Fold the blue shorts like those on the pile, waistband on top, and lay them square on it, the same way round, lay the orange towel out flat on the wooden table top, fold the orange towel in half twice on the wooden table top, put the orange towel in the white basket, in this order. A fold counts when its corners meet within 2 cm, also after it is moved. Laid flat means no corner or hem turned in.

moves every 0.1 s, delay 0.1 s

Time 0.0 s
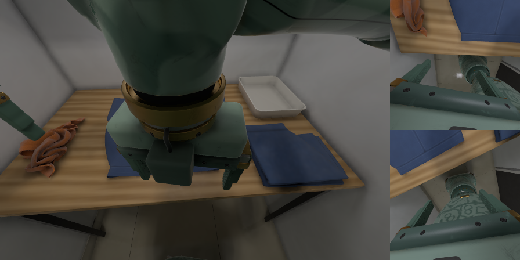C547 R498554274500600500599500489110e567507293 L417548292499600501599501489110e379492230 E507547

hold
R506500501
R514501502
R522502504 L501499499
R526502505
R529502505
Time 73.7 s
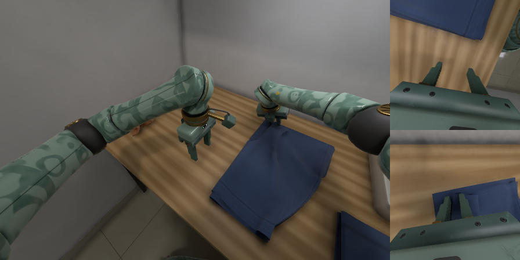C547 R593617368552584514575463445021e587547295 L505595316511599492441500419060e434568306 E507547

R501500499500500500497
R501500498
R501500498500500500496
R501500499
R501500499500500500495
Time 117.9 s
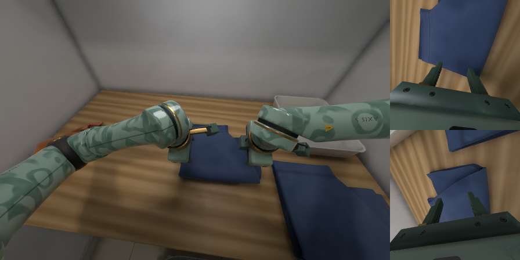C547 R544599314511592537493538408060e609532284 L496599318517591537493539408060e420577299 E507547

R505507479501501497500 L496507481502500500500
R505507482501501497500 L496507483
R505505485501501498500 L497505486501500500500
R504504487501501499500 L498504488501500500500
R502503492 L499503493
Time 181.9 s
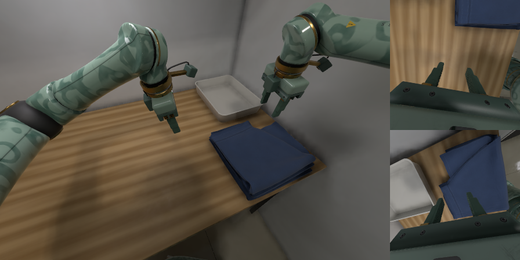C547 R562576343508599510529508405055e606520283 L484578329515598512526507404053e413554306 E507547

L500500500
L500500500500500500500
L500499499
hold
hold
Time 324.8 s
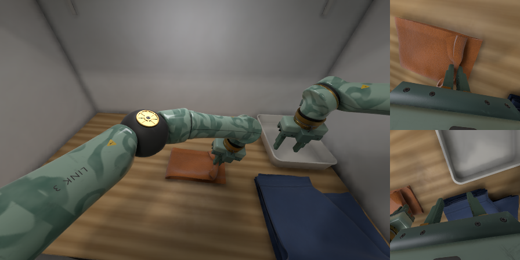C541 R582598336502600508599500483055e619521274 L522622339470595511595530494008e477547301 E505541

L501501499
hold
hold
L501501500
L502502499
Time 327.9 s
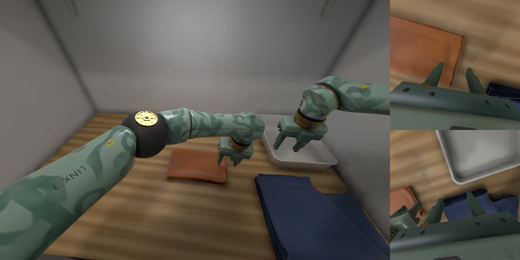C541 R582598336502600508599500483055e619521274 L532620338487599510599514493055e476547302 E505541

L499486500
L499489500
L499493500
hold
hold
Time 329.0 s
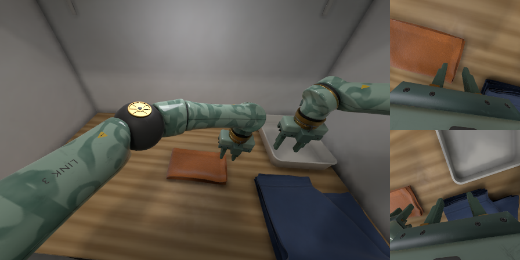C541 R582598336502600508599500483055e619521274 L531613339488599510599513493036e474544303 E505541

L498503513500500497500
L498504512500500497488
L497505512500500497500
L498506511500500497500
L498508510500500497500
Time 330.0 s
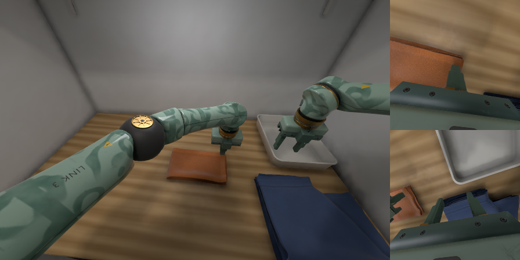C541 R582598336502600508599500483055e619521274 L529621351499600509600501493000e474551302 E505541

L500509501
L500509501
L500508500
L500506499
L500505499
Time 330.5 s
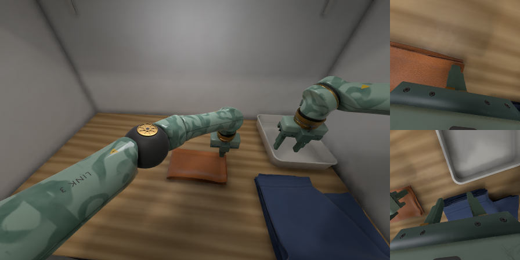C541 R582598336502600508599500483055e619521274 L529626352501600508600500493000e476555301 E505541

L500504500
L500503500
hold
L500501499
hold
hold
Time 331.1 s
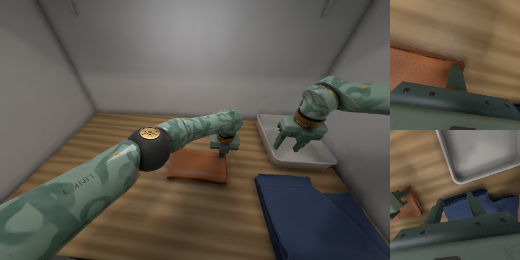C541 R582598336502600508599500483055e619521274 L529629352501600509600500493000e477556300 E505541

hold
L500498499
L500496499
L500493499
L499490499500500500510
L497486498500500500506e490486507
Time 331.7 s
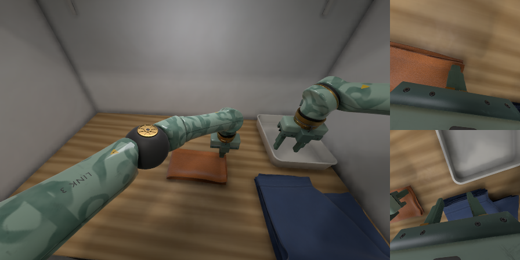C541 R582598336502600508599500483055e619521274 L529626352501600509600500492000e476555300 E505541

L494482497500500500506
L491480496
L489480495500500500507
L486481493
L482482492499500500506
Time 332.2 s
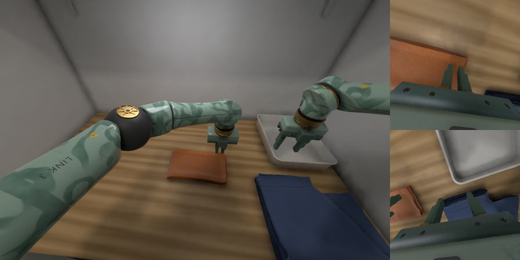C541 R582598336501600508599500483055e619521274 L525617350501600509600500493013e467547305 E505541

L477483491
L472484490500500500508
L468484489
L465485488499500501508
L463486488
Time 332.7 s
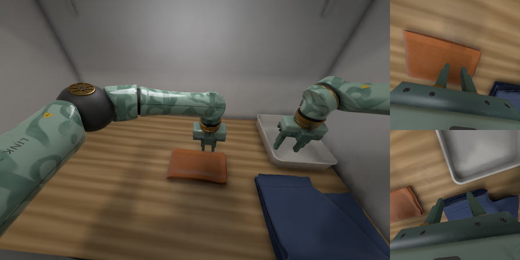C541 R582598336501600508599500483055e619521274 L511608345501600510600499492035e448538310 E505541

L462487487499500500506
L462489487
L462491487499500501504
L463492487
L464491487499500500505
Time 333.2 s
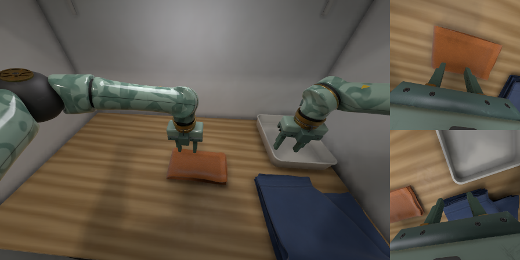C541 R582598336501600508599500483055e619521274 L491602338501600509600500492045e427531308 E505541

L464492486
L464493487500500501504
L465493487
L466493488500500500504
L466495488
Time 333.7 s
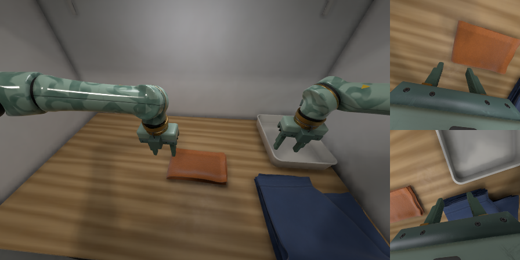C541 R582598336501600508599500483055e619521274 L472597331501600509600500492058e407528301 E505541

L467496488499500501503
L470496489
L472497489500499500503
L474498490500500500500
L476498491
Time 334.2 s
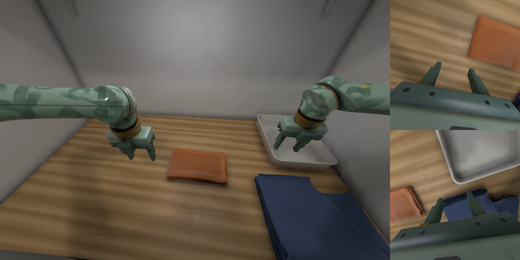C541 R582598336501600508599500483055e619521274 L455596324501600509600499493064e391528290 E505541

L479499492
L482499493
L489499495
L496500498500500500503
hold
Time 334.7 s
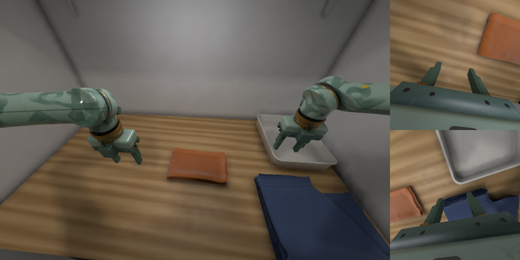C541 R582598336502600508599500483055e619521274 L446595321501600509600499492064e383529282 E505541

hold
hold
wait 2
R501500499 B500500501
R503500498500501500500 B500500503
R504499496 B500500504
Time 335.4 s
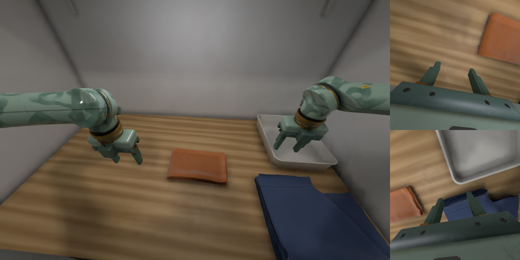C541 R582598336502600508599500483055e619521273 L446595321501600509600500492067e383529282 E505541

R505499496500501500500 B500499506
R506499495500501500500 B500499507
R507500494500502500500 B500499509
R507500493500502500500 B500499510
R508499493500502500500 B500499511
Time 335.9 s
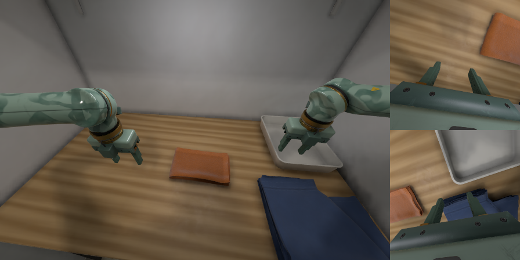C541 R585598333502600508598500480055e622521270 L446595321501600509600499492067e383529282 E505541

R510499492500503500500 B500499512
R511499491500503500500 B500499514
R512500491500503500500 B499498515
R512500490500503500500 B499498516
R513499488500504500500 B500498517
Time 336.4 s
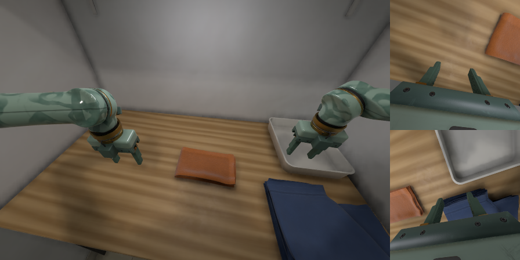C541 R590598330502600508597500476055e626522265 L446595321501600509600499492067e383529282 E505541

R513499488500504500500 B500498518
R514500487500504500500 B500498519
R515500486500504500500 L500499499 B500498520
R515500485500504500500 B500498520
R515500485499504500500 B500498521
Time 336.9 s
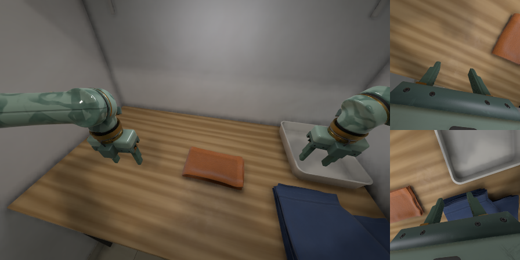C541 R599598322502600508595500468055e631524256 L446595321501600509600499492067e383529283 E505541

R515500484499504499500 B500498522
R515499483500505499500 B499498523
R515499483500505500500 B499498523
R516500482500505500500 B500498524
R516500481500505500500 B500497524
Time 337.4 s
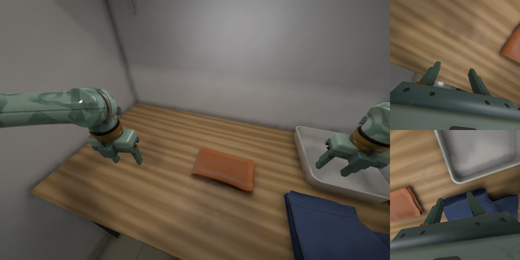C541 R607598314503600508592500460055e636527245 L446595321501600509600499492067e383529283 E505541

R515500481500505500500 B500497524
R515500480499505500500 B500498524
R515500480499505500500 B500498525
R513499481500505500500 B499498525
R514500480500505500500 B499497525
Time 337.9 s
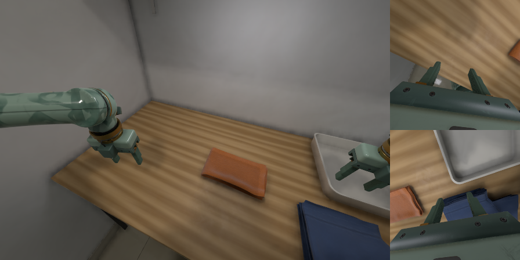C541 R615598304504600507588500452055e640535233 L446595321501600509600499492067e383529282 E505541

R513500479500505499500 B500497524
R513500480500505499500 B500498524
R512500481499504500500e498524478 B500498523
R511500480499504500500 B500498523
R511500480500505500500 B500498523
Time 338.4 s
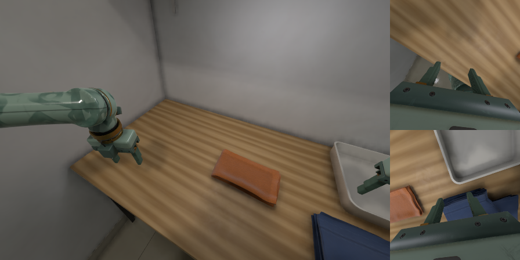C541 R623598292505600507583500444055e640548219 L446595321501600509600499492067e383529283 E505541

R511500481500505500500 B499498522
R510500481499504500500 B499498521
R509500481499504500500e495512484 B500498520
R508500482500504500500e494512483 B500498520
R507500484500504500500e494510485 B500498519
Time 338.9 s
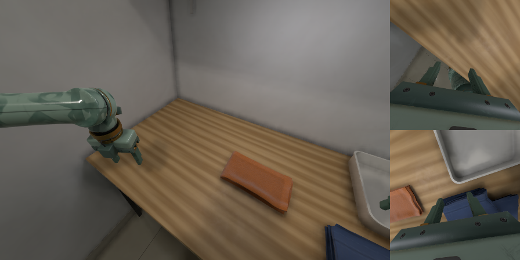C541 R629598282505600507578501437055e637557208 L446595321501600509600499492067e383529283 E505541

R507500483499504499500 B500498518
R507500484499503499500 B500498517
R506500486500503500500e496498486 B500498516
R505500487500503500500 B500498514
R505499487500503500500 B499499513
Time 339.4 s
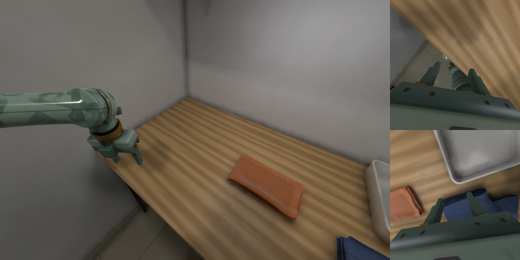C541 R632598274506600506573500432055e635560200 L446595321501600509600499492067e383529282 E505541

R504499488500503500500 B499499512
R503500490e497496490 B500499511
R503500491500502500500 B500499510
R503500493 B500499508
R502500493500501500500 B500499507
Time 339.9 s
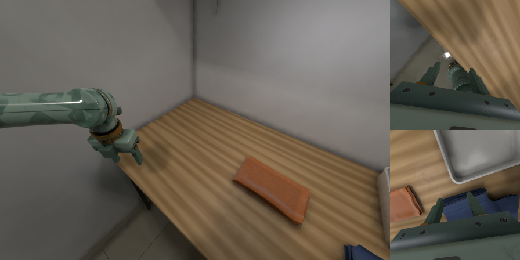C541 R634598269506600506570500429055e632560194 L446596321501600509600499492067e383529282 E505541

R502500495500501500500 B500500505
R501499496 B500500504
R501499497
B500500501
R500500499500501500500
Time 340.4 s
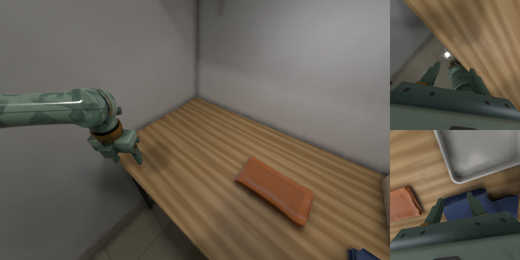C541 R635598267506600506570500428055e632560193 L446596321501600509600499492067e383529282 E505541

hold
hold
hold
E494499
E474497
E444495
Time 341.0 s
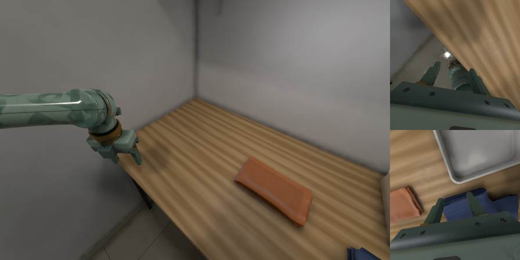C541 R635598268506600506570500429055e632560194 L445596320501600509600500494067e382530280 E504541

E410491
E382489
E366487
E362487
E372487
